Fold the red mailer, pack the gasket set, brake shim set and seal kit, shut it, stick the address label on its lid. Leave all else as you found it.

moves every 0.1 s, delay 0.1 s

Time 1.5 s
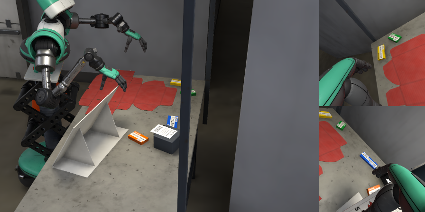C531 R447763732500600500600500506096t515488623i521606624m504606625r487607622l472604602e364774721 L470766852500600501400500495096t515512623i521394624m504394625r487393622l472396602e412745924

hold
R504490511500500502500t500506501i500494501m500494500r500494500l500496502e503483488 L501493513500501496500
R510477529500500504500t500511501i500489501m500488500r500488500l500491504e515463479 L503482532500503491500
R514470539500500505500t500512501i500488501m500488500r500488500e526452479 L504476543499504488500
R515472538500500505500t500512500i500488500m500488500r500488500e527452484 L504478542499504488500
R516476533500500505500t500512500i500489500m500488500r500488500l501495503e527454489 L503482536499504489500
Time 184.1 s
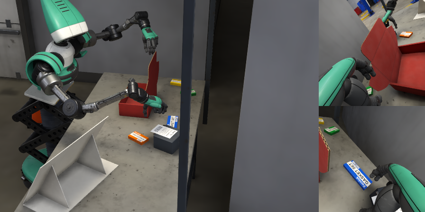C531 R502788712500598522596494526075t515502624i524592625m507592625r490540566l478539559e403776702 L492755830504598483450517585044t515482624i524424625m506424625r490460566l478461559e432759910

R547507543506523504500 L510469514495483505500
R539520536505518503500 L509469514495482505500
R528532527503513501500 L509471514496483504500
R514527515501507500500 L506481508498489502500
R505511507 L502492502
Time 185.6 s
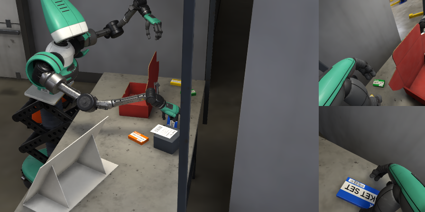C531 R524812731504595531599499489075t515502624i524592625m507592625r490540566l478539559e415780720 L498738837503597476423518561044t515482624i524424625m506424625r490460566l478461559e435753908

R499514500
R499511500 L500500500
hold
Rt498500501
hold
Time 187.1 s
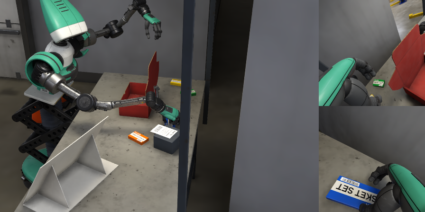C531 R523815731503595532599500489051t518513624i523579626m506579624r490540563l479539556e415780721 L497738837503597475423518561044t515482624i524424625m506424625r490460566l478461559e435753908

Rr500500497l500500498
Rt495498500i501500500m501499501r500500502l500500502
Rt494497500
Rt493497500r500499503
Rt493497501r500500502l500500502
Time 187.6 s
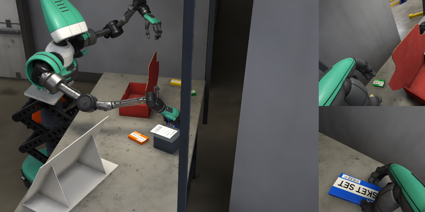C531 R524815731504595532599499489046t519517624i523578626m507579625r491540562l479539556e415780721 L497738838503597475423518561044t515482624i524424625m506424625r490460566l478461559e435753908

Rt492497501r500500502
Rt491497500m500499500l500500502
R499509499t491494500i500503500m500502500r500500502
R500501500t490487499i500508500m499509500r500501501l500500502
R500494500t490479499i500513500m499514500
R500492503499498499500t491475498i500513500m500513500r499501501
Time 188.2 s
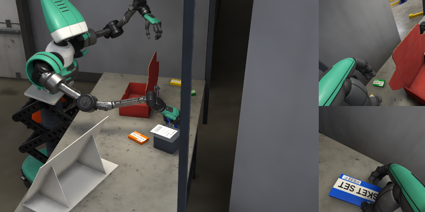C531 R524815731504595532599500489057t514511624i524584626m506584626r491540565l478539559e415780721 L498738838503597475423518561044t515482624i524424625m506424625r490460566l478461559e435753908

R499493507500496499500t499485499
R499495509500494499500t505499501
R499497509500494500500t506506501
Rt505507501
R500499503
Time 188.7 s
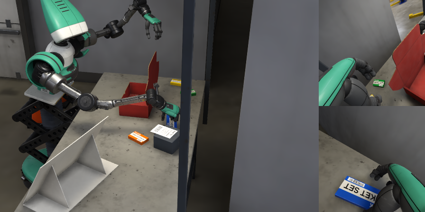C531 R524812735502595532600499496082t513497624i524594626m506594625r490540566l478539560e415780721 L498738837503597475423518561044t515482624i524424625m506424625r490460566l478461559e435752908

hold
hold
R499505499
R499511499
R499515499
R499513500
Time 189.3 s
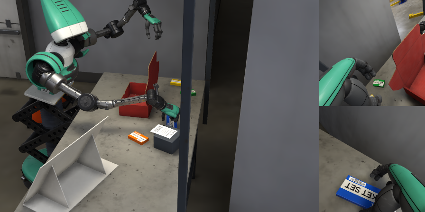C531 R524814735502595531600499497080t515499624i524594626m506594625r490540566l478539560e415780722 L498738837503597476423518561044t515482624i524424625m506424625r490460566l478461559e435752908

R499508500
hold
hold
hold
Rt500505500i500496500m500494500
R499503500t500511500i500490500m500489500
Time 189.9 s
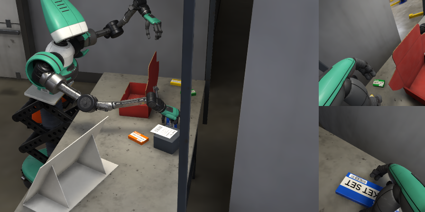C531 R524817735503595531600498497080t515499624i524594626m507594625r490540566l478539560e415781722 L498738837503597476423518561044t515482624i524424625m506424625r490460566l478461559e435752908

Rt500511500i500489500m499488500
Rt500511500i500490500m499488501
R499503499t500501500i500501500m499499501
Rt500508500i500497500m499495500r500500498l501500498
Rt501515498i499493499m499492498r500500497l501500497
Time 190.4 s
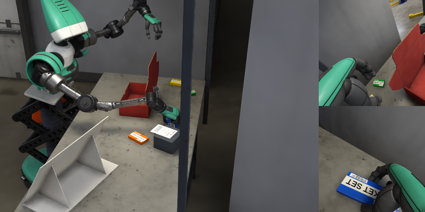C531 R524817735503595532600498497056t515512625i524582626m507583625r490540566l478539560e415781722 L498738837503597475423518561044t515482624i524424625m506424625r490460566l478461559e435752908

Rt501520497i499489499m499489498
Rr500500497l501500497
Rt501519497i499488499m499488499r500500497
Rl501501498
Rr500500497l500500498
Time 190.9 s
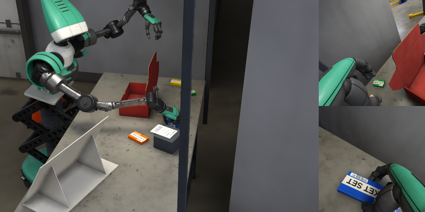C531 R524817735503595532600498497050t515516624i523581626m507581625r490540561l479539556e415781722 L498738837503597475423518561044t515482624i524424625m506424625r490460566l478461559e435753908

Rl500500498
hold
Rr500501498l500501498
R499500500
R499486500
R499467499m500490499r500501498l500501499
R500446499t501518497i500490499e505478492
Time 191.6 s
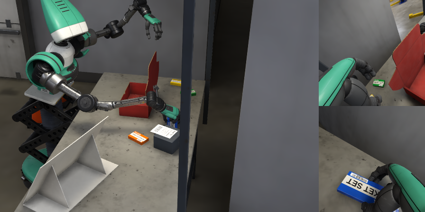C531 R524814735502595531600499497050t515515625i523580626m506580625r490541558l478541552e415781722 L498738837503597476423518561044t515482624i524424625m506424625r490460566l478461559e435753908

R497439498t501517497i500491499m500491498r500501499l500501499
R486444487t501516497m500492498r500502499
R474458475t501515498i499492499
R463476462t501515498
R457490457501501500500t501516498
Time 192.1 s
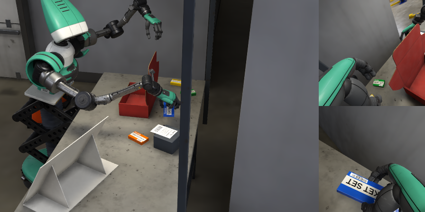C531 R517789728502595531600499496050t515515624i524580625m507580625r490543556l478542551e414774714 L498738837503597475423518561044t515482624i524424625m506424625r490460566l478461559e435752908

R453498454t501517497
R452499455
R450498460
R447499469
R445499493t501518497i499491499m499491498e452510476
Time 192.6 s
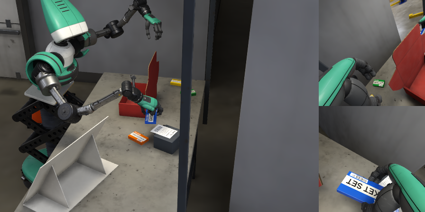C531 R493787708503595532600498495050t515515624i524580625m507580625r490543556l478542551e396781698 L498738837503597475423518561044t515482624i524424625m506424625r490460566l478461559e435752908

R445499517500500501500
R447499535
R452501542500500501500
R466502550
R481502557
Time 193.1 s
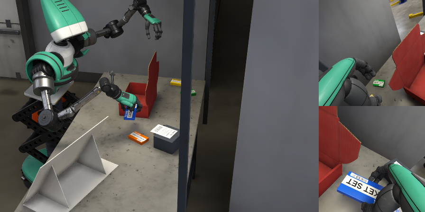C531 R467787720503595531600498495050t515515624i523580625m506580625r490543556l478542551e373786689 L498738837503597475423518561044t515482624i524424625m506424625r490460566l478461559e434752908

R496503563
R507502564
R513503565
R513502564
R513502564
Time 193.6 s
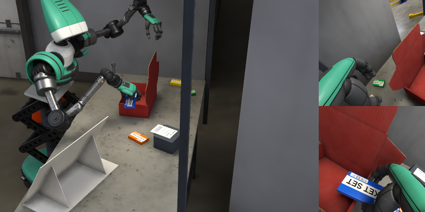C531 R468789751502595531600499495050t515515624i523580625m506580625r490543556l478542551e382791696 L498738837503597476423518561044t515482624i524424625m506424625r490460566l478461559e434752908

R513503563501501500500
R513507561
R512513556
R508528537
R505542516
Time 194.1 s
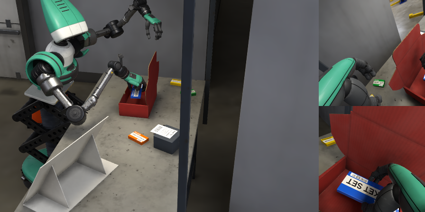C531 R475793781502595532600500494050t515515624i523580625m506580625r490543556l478542551e400793712 L498738837503597476423518561044t515482624i524424625m506424625r490460566l478461559e434752908

R503550502
R502549499
R501540499
R500529499
R500514499
